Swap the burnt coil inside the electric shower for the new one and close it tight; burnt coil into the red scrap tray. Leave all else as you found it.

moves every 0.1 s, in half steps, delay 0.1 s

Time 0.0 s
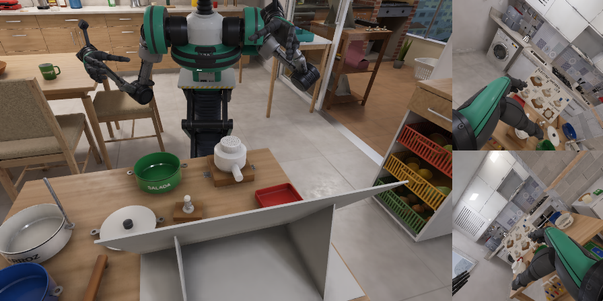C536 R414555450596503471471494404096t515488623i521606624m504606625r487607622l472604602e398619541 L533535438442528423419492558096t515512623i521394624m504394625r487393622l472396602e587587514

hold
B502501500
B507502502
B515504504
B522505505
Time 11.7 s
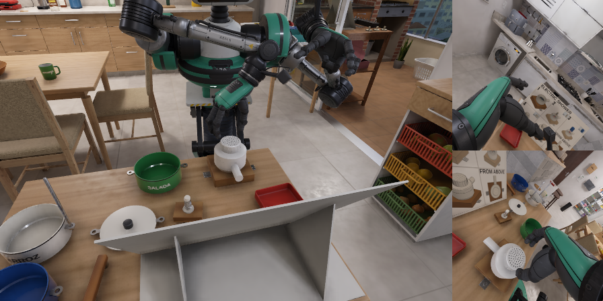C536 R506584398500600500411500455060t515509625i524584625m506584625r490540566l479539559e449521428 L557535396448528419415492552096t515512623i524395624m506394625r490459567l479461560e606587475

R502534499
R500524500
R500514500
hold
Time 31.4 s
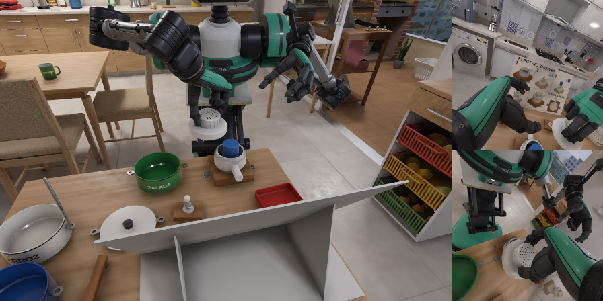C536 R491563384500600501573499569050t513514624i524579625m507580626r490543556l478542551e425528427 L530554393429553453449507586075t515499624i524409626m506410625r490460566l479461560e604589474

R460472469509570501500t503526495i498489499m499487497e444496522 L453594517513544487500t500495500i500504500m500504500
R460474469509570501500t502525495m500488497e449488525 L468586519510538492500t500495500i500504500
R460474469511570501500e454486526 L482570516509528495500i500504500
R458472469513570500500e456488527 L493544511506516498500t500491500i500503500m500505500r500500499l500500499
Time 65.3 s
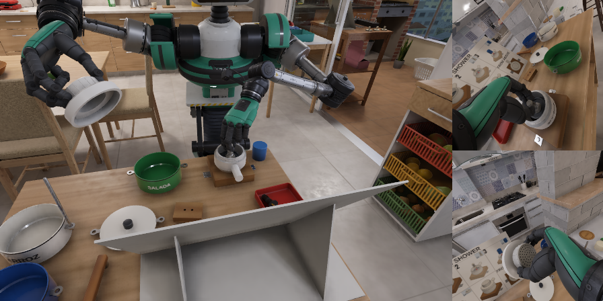C536 R443532348568561459449500414050t514514624i524579625m506580625r490543556l478542551e382526459 L506596398493599487551515584011t516466624i525439626m506442625r490457556l478458551e597579458

Li499492499r500501504l501502505
Lr500504505l500501504
Lt499502500i500499500r500502506l501501506
Lr500500504
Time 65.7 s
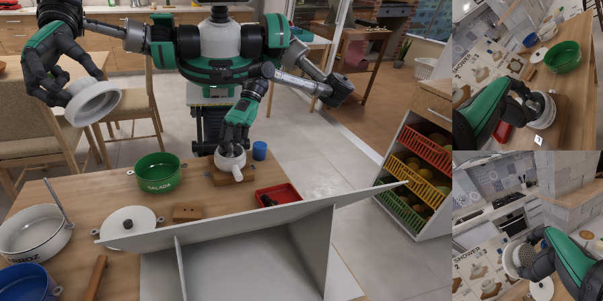C536 R443532348568561459449500414050t514514624i524579625m506580625r490543556l478542551e382526459 L506596398493599487551515584028t516475624i524430625m506432625r490459560l478460554e597579458

Li500501500r500499503l501501504
Lr500500502l500500502
L500498500
L500484500
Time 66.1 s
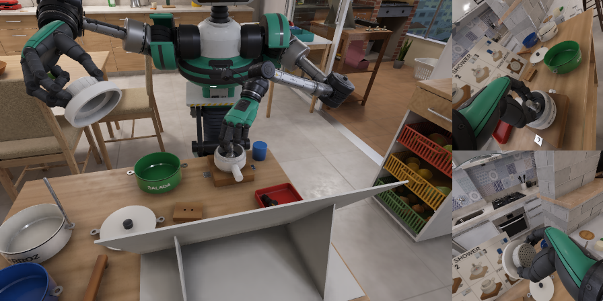C536 R443532348568561459449500414050t514514624i524579625m506580625r490543556l478542551e382526459 L506596398493599487551515584029t515475624i524431626m506431625r490459565l479461559e597579458

L500466500t500501500i500499500m500498500
L503446503r500500501
L509430508502500499500t500502500i500498500
L528426520505500496500t500506500i500494500m500494500
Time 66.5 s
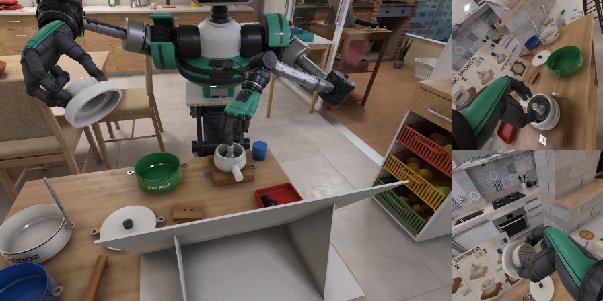C536 R443532348568561459449500414050t514514624i524579625m506580625r490543556l478542551e382526459 L507588399493599487551515585031t515476624i524430626m506430625r490459566l479461559e597577456

L551434534509502495500t500502500i500498500m500499500
L569464545509502495500t500506500i500494500m500494500
L578498552509502495500t500501500i500499500m500499500
L573540550510502492500t500507500i500494500m500493500
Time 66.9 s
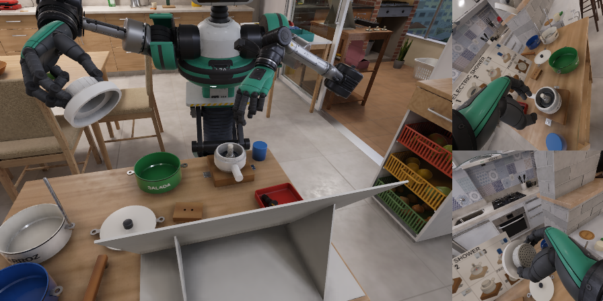C536 R443532347568561459449500414050t514514624i524579625m506580625r490543556l478542551e382526459 L518577407496600492552509585041t515481624i524425626m506425625r490459566l479461559e602570459

L559568540510502492500t500501500i500499500m500499500
L541574529511500494500t500506500i500494500m500494500
L528564520510500497500t500505500i500495500m500495500
L516540512
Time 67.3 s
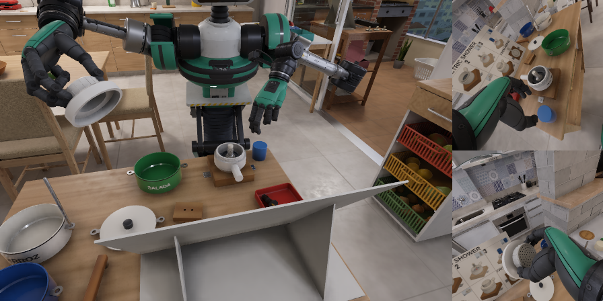C536 R444532348568561459449500414050t514514624i524579625m506580625r490543556l478542551e382526459 L529590415499600499553501585050t515485624i524420626m506420625r490459566l479461559e612572473

hold
L503502501499500498500
hold
Lm500501500
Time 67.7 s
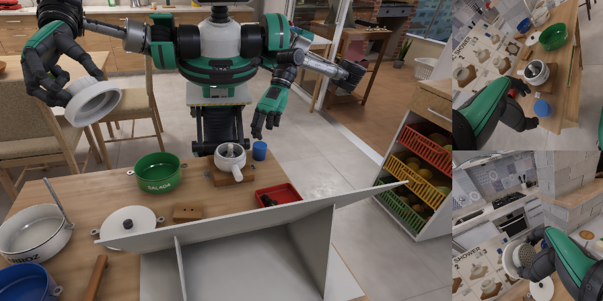C536 R443532348568561459449500414050t514514624i524579625m506580625r490543556l478542551e382526459 L531594416500600500553500584057t514489624i524418626m506417625r490459566l479461559e614572477

L499510503
L499526503t501499500i500501500e505500509
L499540504
L499546504
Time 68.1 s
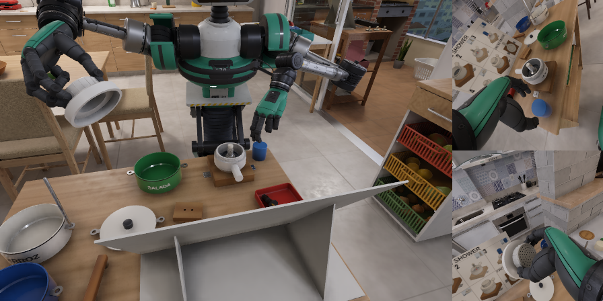C536 R443532348568561459449500414050t514514624i524579625m506580625r490543556l478542551e382526459 L531598416501600500553500585056t515489624i524418626m506418625r490459566l479461559e614572478

L499544504
L499536503
L498528501
L500520500
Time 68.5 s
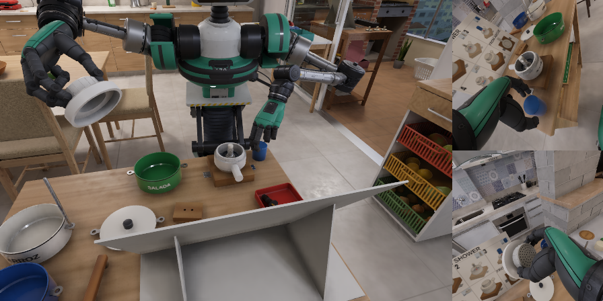C536 R443532348568561459449500414050t514514624i524579625m506580625r490543556l478542551e382526459 L530607417501600500554500584055t515488624i524418626m506418625r490459566l479461559e615574481

L500512500
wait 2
Lt500499500i500502500m500501500
Lt500495500i500505500m500507500
Li500505500m500510500
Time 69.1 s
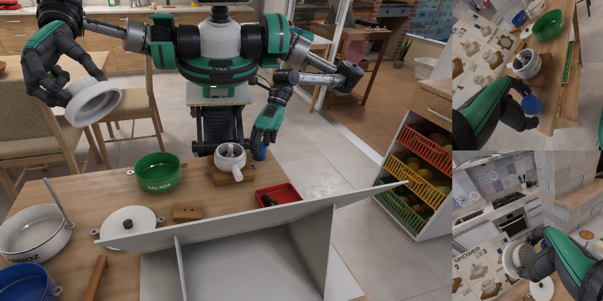C536 R443532348568561459449500414050t514514624i524579625m506580625r490543556l478542551e382526459 L530609416501600500553500585055t515488624i524419626m506418625r490459566l479461559e615575481

Lt500495500i500505500m500505500
L501500502t500496500i500506500m500504500
Lt500499500i500501500m500501500
Lt500493499i499503499m500505499r500500498l500500499
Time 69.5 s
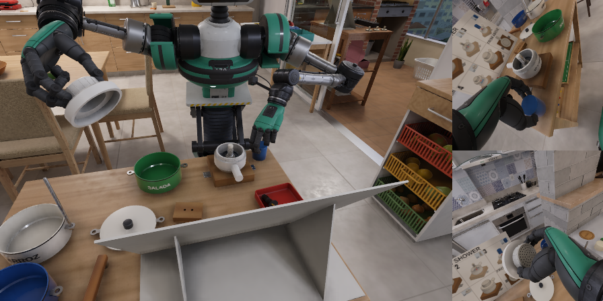C536 R443532348568561459449500414050t514514624i524579625m506580625r490543556l478542551e382526459 L530609417501600500553500584043t515483625i524425626m506425625r490459566l479461559e615575482

Lt501486498i499506499m500507498r500500497l501500497
Lt501483497i499507499m500508498
Lt501482497i499509499m500510498r500500497
Lr500500497l500500498
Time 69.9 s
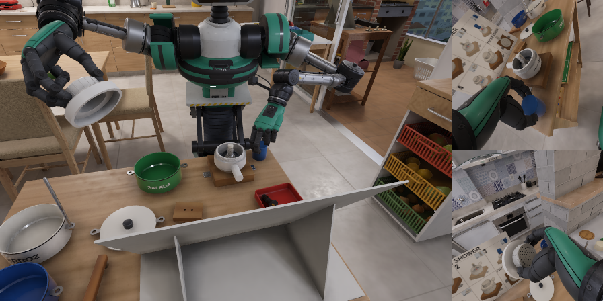C536 R443532348568561459449500414050t514514624i524579625m506580625r490543556l478542551e382526459 L531609417501600500553500585041t515482624i523426625m506427625r490460564l479461557e615575482

Ll500500498
Lt500487498i500507499m500507498r500500497l500500498
L500498500i500506499l500499498
L500488500t500487498r500500497l500499498
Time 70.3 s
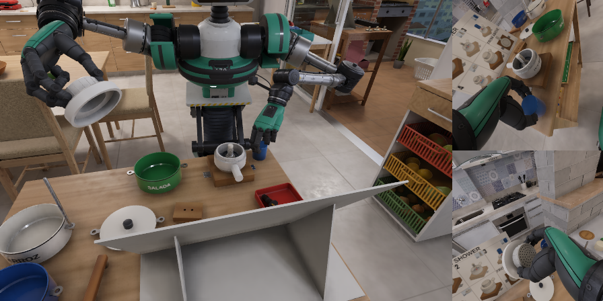C536 R443532348568561459449500414050t514514624i524579625m506580625r490543556l478542551e382526459 L530609417501600500553500585040t515482624i523426626m506427625r490460561l479461555e615575482

L500472500l500499498
L497450499
L494432496500502500500r499499498l500499498
L489418491500506500500
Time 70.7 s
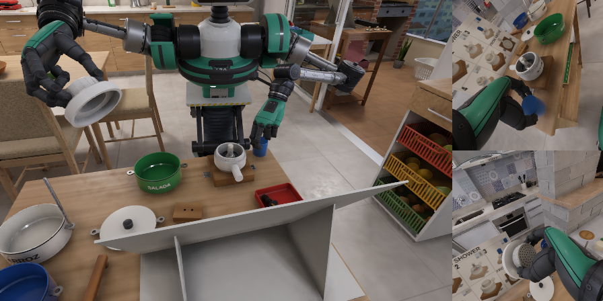C536 R444532348568561459449500414050t514514624i524579625m506580625r490543556l478542551e382526459 L530603416500600500553500585040t515482624i524426626m507427625r491460558l479459552e615574480

L483412487500508500500
L472412478502510499500t501487498r500498499
L458420469502512499500
L445442459500512500500e446482423
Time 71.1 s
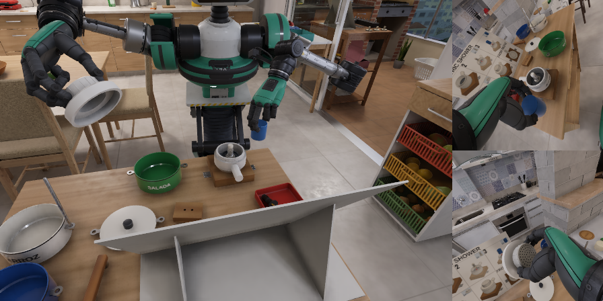C536 R444532348568561459449500414050t514514624i524579625m506580625r490543556l478542551e382526459 L527585414501600500558500581040t515482624i524426626m507427625r490458556l478459551e610571469

L431468449498512501500e439486427
L426492448500510500500t501486498
L431508451500510500500t501484497i499507498m499508497
L450528464499506503500t501483496i499508498m499509497
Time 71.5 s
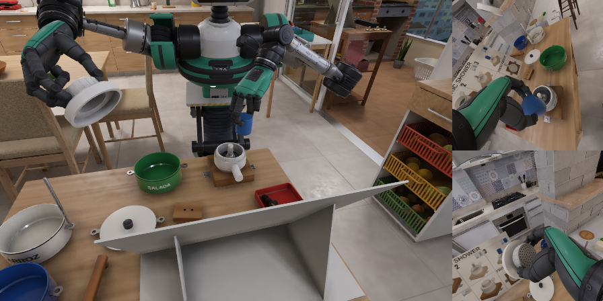C536 R443532348568561459449500414050t514514624i524579625m506580625r490543556l478542551e382526459 L513577404501600501565499576040t515482624i524426626m507427625r490457556l478459551e597568453

L472544480t501482496
L491546490498500501500
L497536499
L500522500
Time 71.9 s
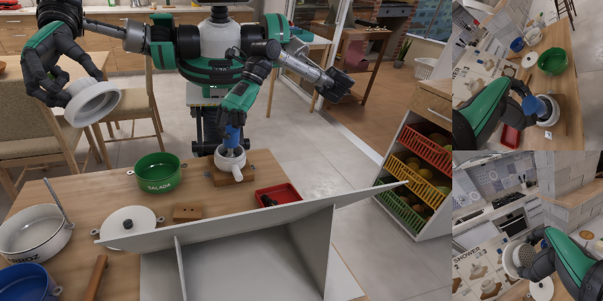C536 R443532348568561459449500414050t514514624i524579625m506580625r490543556l478542551e382526459 L506584398501600501567499574040t515482624i524427625m506428625r490457556l478459551e592571450

hold
hold
hold
L501500502
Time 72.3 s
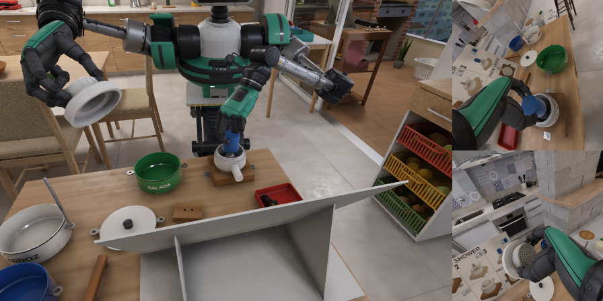C536 R443532348568561459449500414050t514514624i524579625m506580625r490543556l478542551e382526459 L506587398501600500567499574040t515482624i524427625m506428625r490457556l478459551e592573451

L501502502
L500504500
L499506498
L499508498
L499510498
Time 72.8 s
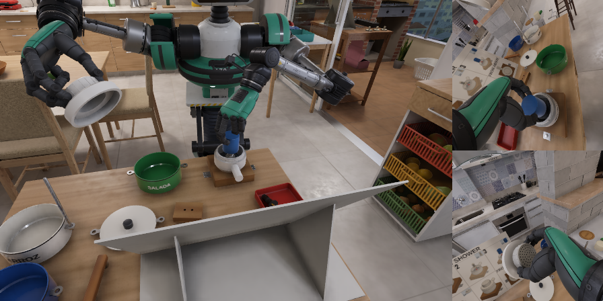C536 R443532348568561459449500414050t514514624i524579625m506580625r490543556l478542551e382526459 L506588398501600500567499574040t515482624i524427625m506428625r490457556l478459551e592573451

L502510499
L502510499
L500510500
L499508498
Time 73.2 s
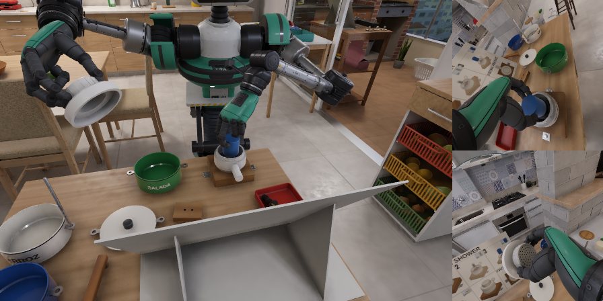C536 R443532348568561459449500414050t514514624i524579625m506580625r490543556l478542551e382526459 L506590397501600500567500574040t515482624i524427625m506428625r490457556l478459551e592574451

L499508498
L500508500
L501510502
L501510502
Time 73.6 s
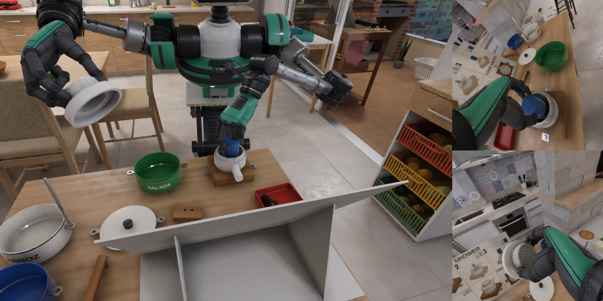C536 R443532348568561459449500414050t514514624i524579625m506580625r490543556l478542551e382526459 L506593397501600500567499574040t515482624i524427625m506428625r490457556l478459551e592575452

L500510500
L500508500
L500508500
L501508502
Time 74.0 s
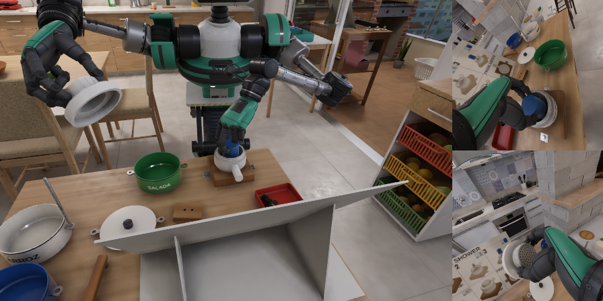C536 R443532348568561459449500414050t514514624i524579625m506580625r490543556l478542551e382526459 L506595397501600500567500574040t515482624i524427625m506428625r490457556l478459551e593576452

L500500500
hold
L500500500
hold
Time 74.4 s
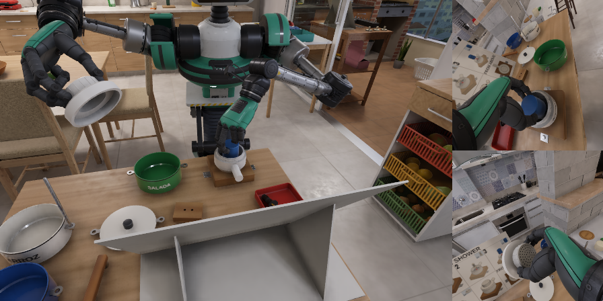C536 R443532348568561459449500414050t514514624i524579625m506580625r490543556l478542551e382526459 L506595397501600500567500574040t515482624i524427625m506428625r490457556l478459551e593576452

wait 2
R503500501501498502500 Lt500483497
R508504506500484506500 Lt500492499i499504500m500504499
R518510511499470515500 Lt500501500i500499500m500500501
R526514517497454522500 Lm500499500
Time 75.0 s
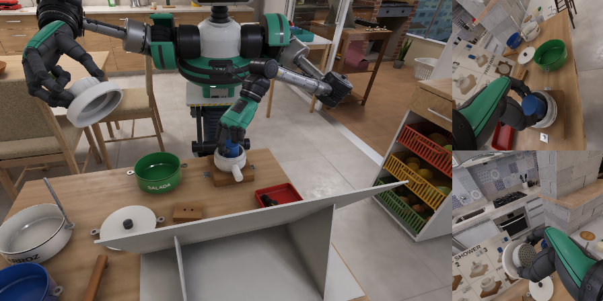C536 R444532348568563463453499412050t514514624i524579625m506580625r490543556l478542551e382527459 L506595397501600500567500574040t515482624i524426625m506427625r490457556l478459551e593576452

R532518521498444526500 L500496500t500501500i500498500m500498500
R535520522499440528500 L500482500t500502500i500498500m500498499
R537518522497438530500 L502464499t500503500i500497500m500497500
R539518523497438530500e526494469 L506446500501496504500t500506500i500494500m500492500r500502503l501502502
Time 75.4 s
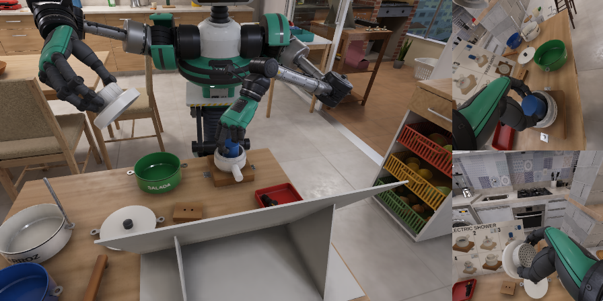C536 R450537353565575486489491401050t514514624i524579625m506580625r490543556l478542551e383528456 L506593397501600500567499574045t515484624i524424625m506425625r490457556l478459551e592575452

R540520525495438529500e529492465 L518434498504488507500t500504500i500494500r500502506l500502505
R540520525494438527500e531496465 L547436495507472515500r500501504l500501504
R540520527493436525500e534500462 L573448493509456522500r500500503l500499504
R543522528491436524500e534502464 L590466494510448530500r500500502l501500504
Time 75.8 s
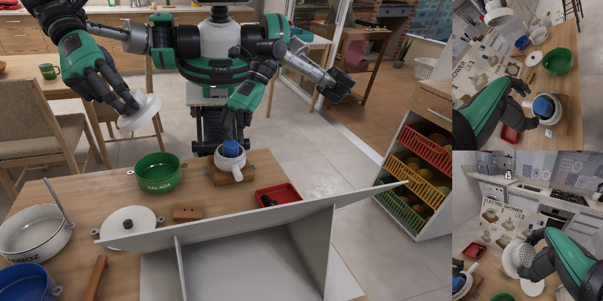C536 R458542359547588508535490407050t514514624i524579625m506580625r490543556l478542551e389527449 L510581397495600502559501581056t515489624i524418625m506418625r490459561l478461555e595571452

R543522528490436520500e535502465 L599476493505446534500l501501504
R541522529488436516500e535504465 L601486494501446535500r500500502
R541522529486436515500e536504467 L599488495498446534500r500500502
R539524529485436513500e534508470 L599490495498446534500r500500502
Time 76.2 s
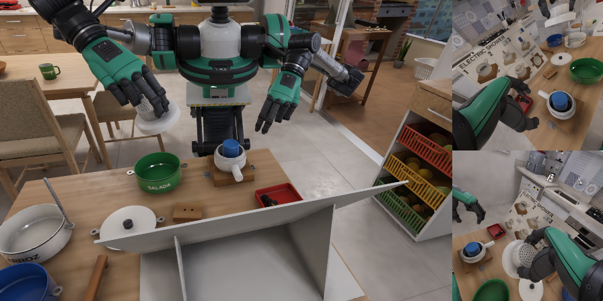C536 R466547365525595518574493434050t514514624i524579625m506580625r490543556l478542551e396528441 L530575395469595499522508597057t515489624i524417625m506417625r490459563l479461559e609572467

R539524529486434509500e535510472 L599492495498446534500r500500502
R539524529485434505500e535508472 L599492495498446534500
R540524531484434503500e534510474 L598494498498444534500
R538524532486434502500e536508476 L598494498497444535500
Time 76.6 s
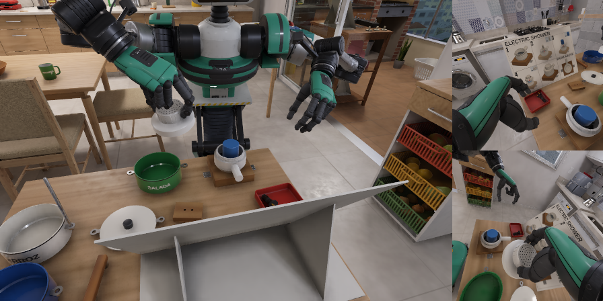C536 R474553371509599515597495476050t514514624i524579625m506580625r490543556l478542551e404530435 L550573394450584481480510597057t515489624i524417625m506417625r490459565l479461559e620568489

R538524532487434500500 L594494497497448535500
R538522532489434499500 L579492497497456530500
R538526532491434499500 L561494499499464521500
R537526530491434499500 L535496499500478513500
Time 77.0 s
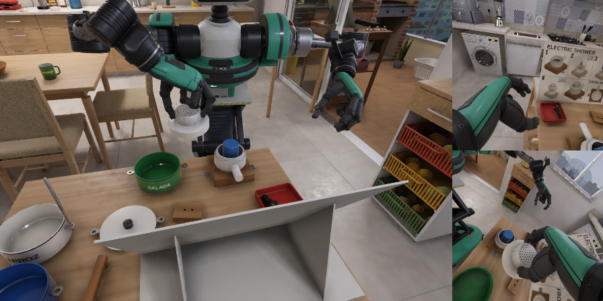C536 R482558378502600507597496525050t514514624i524579625m506580625r490543556l478542551e412532430 L570571392442570458444503583057t515489624i524417625m506417625r490459565l479461559e624550508

R537524530493434498500e552508479
R537524530496434499500e559500481 L502500499
R539524529497432499500
R540524531497432499500
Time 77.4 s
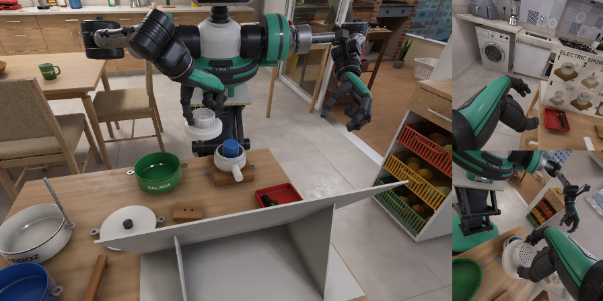C536 R490564384500600501573499568050t514514624i524579625m506580625r490543556l478542551e423534426 L574571392442566453436499577057t515489624i524417625m506417625r490459565l479461559e624545511

R538526532500434500500
R537524530500434500500
R536524528500434500500e570506494
R536528528502438499500e564490502
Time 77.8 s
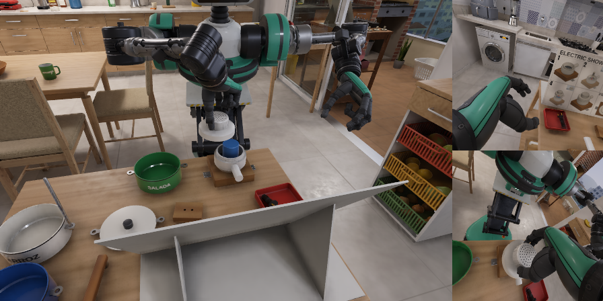C536 R498570391500600500531500595050t514514624i524579625m506580625r490543556l478542551e437537423 L574570392442566453436500577057t515489624i524417625m506417625r490459565l479461559e624545511

R532530527502444499500e557474507
R524540522500454500500e542486505
R518546515500466500500e528508501
R509544508e512514498
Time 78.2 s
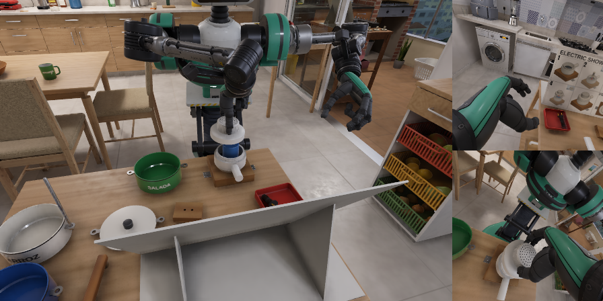C536 R505577396499600500490500600050t514514624i524579625m506580625r490543556l478542551e449534424 L574571392442566453436500577057t515489624i524417625m506417625r490459565l479461559e624545511

R503536501500496500500
R498520501
R499506503
R501500502499500498500
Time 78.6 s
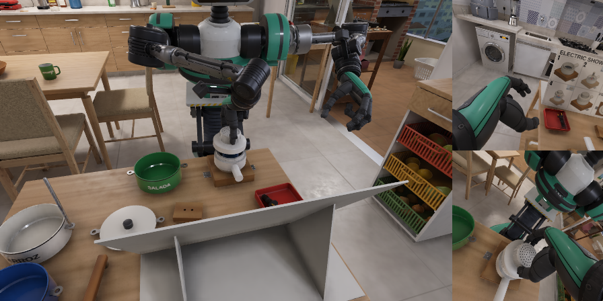C536 R506585397499600500483500598050t514514624i524579625m506580625r490543556l478542551e450537423 L574570392442566453436500577057t515489624i524417625m506417625r490459565l479461559e624545511

hold
hold
R500500500
R500504500
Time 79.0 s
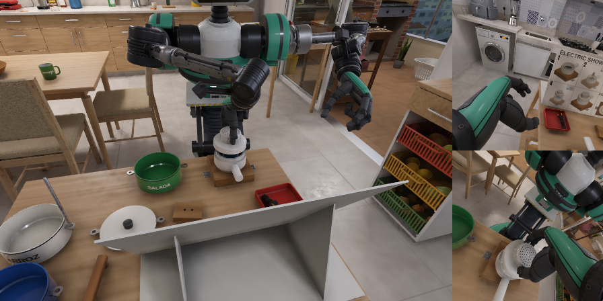C536 R506585397500600500483500598050t514514624i524579625m506580625r490543556l478542551e450537423 L574570392442566453436500577057t515489624i524417625m506417625r490459565l479461559e624545511

R502506499
R502508499
R502508499
R500510500
